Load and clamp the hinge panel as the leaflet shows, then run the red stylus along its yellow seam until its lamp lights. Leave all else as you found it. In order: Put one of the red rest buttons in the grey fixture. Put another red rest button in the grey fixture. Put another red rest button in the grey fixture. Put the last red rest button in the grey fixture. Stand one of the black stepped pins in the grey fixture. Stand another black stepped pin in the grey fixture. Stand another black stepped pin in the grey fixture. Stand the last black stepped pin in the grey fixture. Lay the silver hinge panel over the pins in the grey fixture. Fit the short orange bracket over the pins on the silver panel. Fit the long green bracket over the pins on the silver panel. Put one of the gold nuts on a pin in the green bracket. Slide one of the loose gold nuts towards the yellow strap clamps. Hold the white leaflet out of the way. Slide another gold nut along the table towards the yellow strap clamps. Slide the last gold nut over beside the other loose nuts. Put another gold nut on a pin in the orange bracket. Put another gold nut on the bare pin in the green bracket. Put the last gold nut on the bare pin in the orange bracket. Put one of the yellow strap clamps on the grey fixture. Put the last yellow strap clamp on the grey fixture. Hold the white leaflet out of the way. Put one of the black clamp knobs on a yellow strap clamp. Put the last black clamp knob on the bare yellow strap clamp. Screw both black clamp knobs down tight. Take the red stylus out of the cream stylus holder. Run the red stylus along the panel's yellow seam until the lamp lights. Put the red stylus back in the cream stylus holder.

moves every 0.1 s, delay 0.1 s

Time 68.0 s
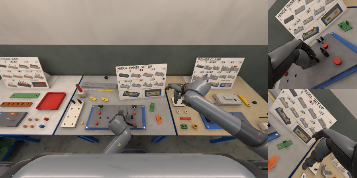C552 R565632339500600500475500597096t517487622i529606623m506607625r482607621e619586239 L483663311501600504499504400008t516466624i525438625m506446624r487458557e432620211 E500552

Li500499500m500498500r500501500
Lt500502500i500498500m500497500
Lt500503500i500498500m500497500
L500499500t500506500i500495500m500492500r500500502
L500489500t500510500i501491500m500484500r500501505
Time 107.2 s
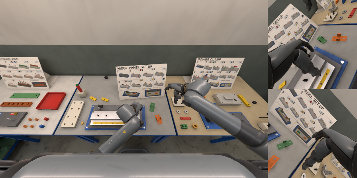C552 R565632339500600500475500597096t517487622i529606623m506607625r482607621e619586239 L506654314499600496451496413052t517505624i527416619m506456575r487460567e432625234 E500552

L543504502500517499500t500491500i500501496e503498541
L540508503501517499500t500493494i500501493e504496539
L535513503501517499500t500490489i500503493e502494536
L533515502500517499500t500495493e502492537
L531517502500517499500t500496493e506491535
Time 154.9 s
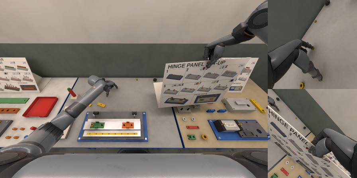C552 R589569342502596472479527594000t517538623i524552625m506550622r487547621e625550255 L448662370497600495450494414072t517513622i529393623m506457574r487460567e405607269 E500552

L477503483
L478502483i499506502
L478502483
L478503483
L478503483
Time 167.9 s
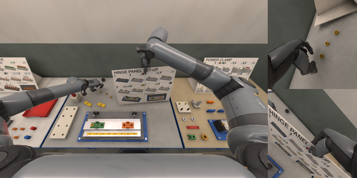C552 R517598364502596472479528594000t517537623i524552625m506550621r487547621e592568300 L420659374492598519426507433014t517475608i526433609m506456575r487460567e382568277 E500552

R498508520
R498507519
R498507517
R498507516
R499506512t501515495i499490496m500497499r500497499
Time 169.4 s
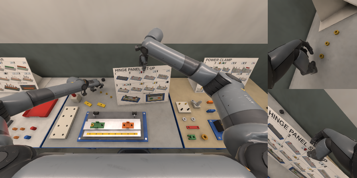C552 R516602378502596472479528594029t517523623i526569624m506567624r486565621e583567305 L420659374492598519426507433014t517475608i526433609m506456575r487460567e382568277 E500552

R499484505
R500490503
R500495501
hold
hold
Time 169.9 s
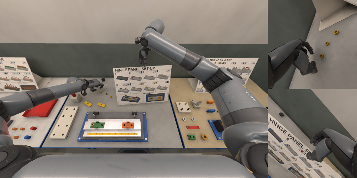C552 R515595380502596472479528594037t517520623i526574625m506573624r485573621e581564307 L420659374492598519426507433014t517475608i526433609m506456575r487460567e383568277 E500552

Rm500501500
R503496497
R507487493
R512483488501497501500
R517487483503490502500
R521493477503485504500e533502481
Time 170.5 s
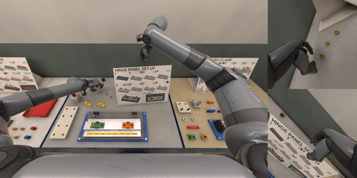C552 R518590377502596473477527594038t517520623i526574625m506574624r485573621e585563305 L420659374492598518426507433014t517475608i526433609m506456575r487460567e383568276 E500552

R526496474503482504500
R529498471504482504500
R529500470504482505500
R529500469503482505500
R530500469503482504500
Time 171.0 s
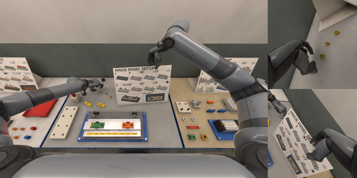C552 R531588364502598482448517584038t517520623i526574625m506574624r485573621e604565291 L420659374492598519426507433014t517475608i526433609m506456575r487460567e382568277 E500552

R530500469503481504500
R531500469503481503500
R531500468503482502500
R531500467503482502500
R531500468503481502500
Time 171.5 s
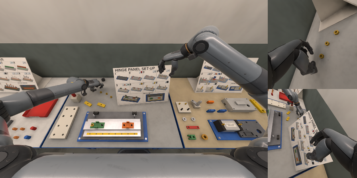C552 R547588347502599489422508562038t517520623i526574625m506574624r485573621e619564270 L420659374492598519426507433014t517475608i526433609m506456575r487460567e382568277 E500552

R531500468503481502500
R529501470503481502500
R527502473503481502500
R524506476503483501500
R522512478502487501500
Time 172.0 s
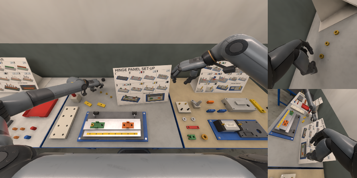C552 R563589331500600498405501532038t517520623i526574625m506574624r485573621e626560250 L420659374492598519426507433014t517475608i526433609m506456575r487460567e382568277 E500552

R518517482501491501500
R511519489
R505516495
hold
hold
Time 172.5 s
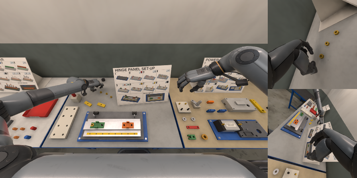C552 R570597324499600500402499519038t517520623i526574625m506574624r485573621e626566241 L420659374492598519426507433014t517475608i526433609m506456575r487460567e382568277 E500552

hold
R500500500
L503503498
L509509495501501500500
L511513494
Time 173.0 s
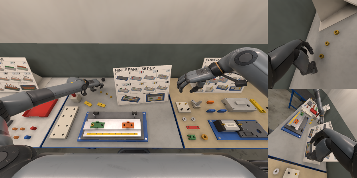C552 R570597324499600500402499519038t517520623i526574625m506574624r485573621e626566241 L420659373492598519426507433014t517475608i526433609m506456575r487460567e383568277 E500552

L509515495
L504514497
L502514498
L500510500
hold
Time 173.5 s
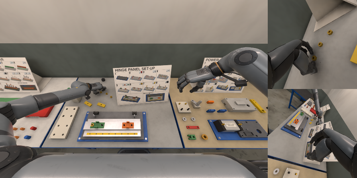C552 R570597324499600500402499519038t517520623i526574625m506574624r485573621e626566241 L424667371493598519425507434014t517475608i526433609m506456575r487460567e384573277 E500552

hold
Lt500497500i500502500
Lt500495500i500505500
hold
Li499505500
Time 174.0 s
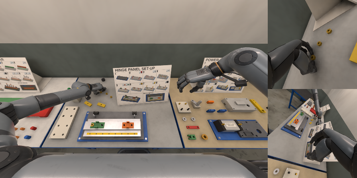C552 R570597324499600500402499519038t517520623i526574625m506574624r485573621e626566241 L424668371492598519425507434010t517472607i526436609m506456575r487460567e384573277 E500552

Li499505500
Lt500499500
Lt500501500i500500501
L500501500i500501499m500501499r500500499
Lt501498499i500503498m500500497r500500497
hold
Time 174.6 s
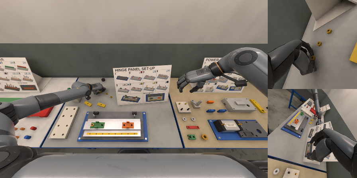C552 R570597324499600500402499519038t517520623i526574625m506574624r485573621e626566241 L424668371492598519425507434006t517471607i525440609m506456575r487460567e384573277 E500552

Lt501497499i500504499m500500497r500500497
Lt501497499m500500497r500500497
Lm500500497r500500497
Lt501496500m500500497r500500497
Lm500500497r500500497
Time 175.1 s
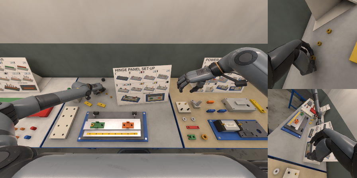C552 R570597324499600500402499519038t517520623i526574625m506574624r485573621e626566241 L424668371492598519425507434005t517470607i525441609m506456570r487460562e384573277 E500552

L500500500
L500498500t501497499m500500497r500499498
L501495500
L504488496500499500500
L509483489500497500500
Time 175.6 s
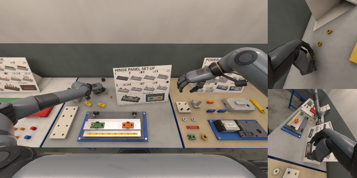C552 R570597323499600500402499519038t517520623i526574625m506574624r485573621e626566241 L424667371492598519425507434005t517470607i525441609m506456566r487459559e384573276 E500552

L517480480500495500500
L525480472500493500500t500497499r500499500
L529487468500492500500t500498499m500500501
L529496469500491500500
L523500476500493500500t501496499i500505498
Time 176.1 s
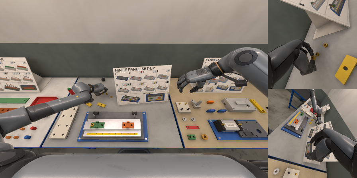C552 R570597324499600500402499519038t517520623i526574625m506574624r485573621e626566241 L434658360490598518432507427005t517470607i525441609m506456566r487458558e379577264 E500552

L515500484501495500500m500500499
L508500491
R500500500
hold
hold
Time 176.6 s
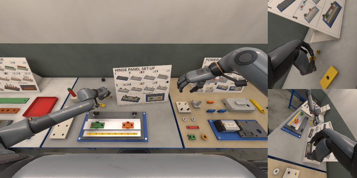C552 R570597324499600500402499519038t517520623i526574625m506574624r485573621e626566241 L440658352489598518438508422005t517470607i525442609m506456565r487458558e380584257 E500552

R500498500e500495501 L500498500
R500491500e501488500 L500491500e500490501
R500482500e500481500 L500482500e500482501
R500477499e500478501 L500477500e500477501
R500476499e500478501 L500476500e500477501
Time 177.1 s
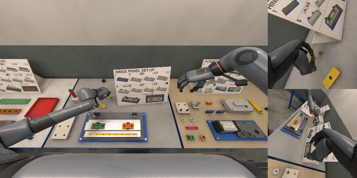C552 R570597324499600500402499519038t517520623i526574625m506574624r485573621e626566241 L440657352489598518438508422005t517470607i525442609m506456565r487458558e380585257 E500552

R500480500e500479500 L500480500e500479500
R500487500e500485500 L500487500e501486500
R500496500
hold
L500500500
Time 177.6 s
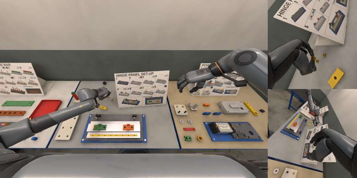C552 R570597323499600500402499519038t517520623i526574625m506574624r485573621e626565241 L441658352489598518438507422005t517470607i525442609m506456565r487458558e380584257 E500552

hold
hold
B497500500
B485500500
B469500500
B459500500
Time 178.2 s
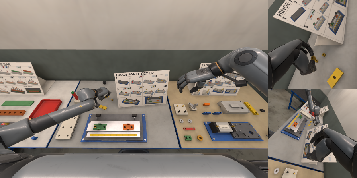C553 R570598323499600500402499519038t517520623i526574625m506574624r485573621e626565239 L441658351489598518438507422005t517470607i525442609m506456565r487458558e380583255 E500552

B458500500
B467500499
B482500499
hold
hold
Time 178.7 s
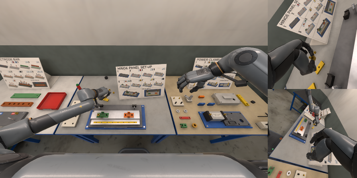C552 R570596324499600501402499519038t517520623i526574625m506574624r485573621e626565245 L441657354489597519438508422005t517470607i525442609m506456565r487458558e380584261 E500552

hold
hold
hold
hold
hold
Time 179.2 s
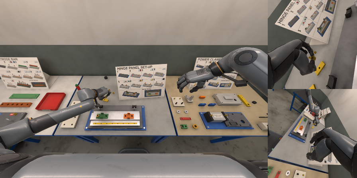C552 R570597324499600500402499519038t517520623i526574625m506574624r485573621e626565241 L441658352489598518438508422005t517470607i525442609m506456565r487458558e380584258 E500552

hold
hold
L508494493500497500500
L518487485500494500500
L528482478500491500500
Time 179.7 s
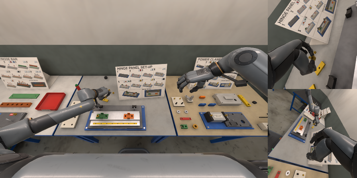C552 R570597323499600500402499519038t517520623i526574625m506574624r485573621e626565240 L442657351488598518440507421005t517470607i525442609m506456565r487458558e380584256 E500552

L535479475500489500500
L539479473499488500500
L541482471499488500500
L542490469500487500500
L543497467500486500500e531535500
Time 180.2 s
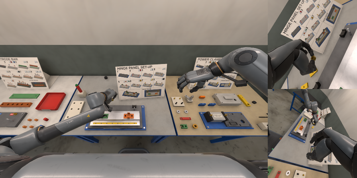C552 R570597323499600500402499519038t517520623i526574625m506574624r485573621e626565241 L460647338486598515456507410004t517470607i525442609m506456565r487458558e386595252 E500552

L544501467500487500500e536534502
L544504469500487500500e540533502
L542509471500487501500
L538513473500488501500
L529512479500491500500
